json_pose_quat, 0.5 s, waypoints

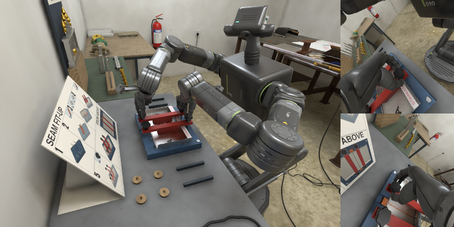R 567 -42 899, 0 0 -100, 5 -100 0, 36, tips 15 21 124, 24 71 125, 6 72 125, -10 42 56, -22 42 51. L 377 40 899, 0 0 -100, 29 96 0, 35, tips 15 -22 125, 24 -72 126, 6 -72 125, -10 -43 56, -22 -42 51. Base. Camera 677 658 1353, -28 -79 -55, -95 32 2
{"right": {"position": [0.567, -0.042, 0.899], "rotation": [0.001, 1.000, 0.024, -0.002], "gripper": 0.036, "thumb": [0.015, 0.021, 0.124], "index": [0.024, 0.071, 0.125], "middle": [0.006, 0.072, 0.125], "ring": [-0.010, 0.042, 0.056], "little": [-0.022, 0.042, 0.051]}, "left": {"position": [0.377, 0.040, 0.899], "rotation": [0.002, -0.149, -0.989, 0.002], "gripper": 0.035, "thumb": [0.015, -0.022, 0.125], "index": [0.024, -0.072, 0.126], "middle": [0.006, -0.072, 0.125], "ring": [-0.010, -0.043, 0.056], "little": [-0.022, -0.042, 0.051]}, "base": [0.000, 0.000, 0.000]}

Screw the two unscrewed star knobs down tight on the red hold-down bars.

{"right": {"position": [0.566, -0.042, 0.899], "rotation": [0.001, 0.905, 0.425, 0.001], "gripper": 0.046, "thumb": [0.015, 0.016, 0.124], "index": [0.024, 0.077, 0.125], "middle": [0.006, 0.078, 0.125], "ring": [-0.010, 0.040, 0.062], "little": [-0.022, 0.041, 0.056]}, "left": {"position": [0.376, 0.041, 0.900], "rotation": [0.000, 0.261, -0.965, -0.002], "gripper": 0.046, "thumb": [0.015, -0.016, 0.124], "index": [0.024, -0.078, 0.126], "middle": [0.006, -0.077, 0.125], "ring": [-0.010, -0.040, 0.063], "little": [-0.022, -0.040, 0.055]}, "base": [0.000, 0.001, 0.001]}
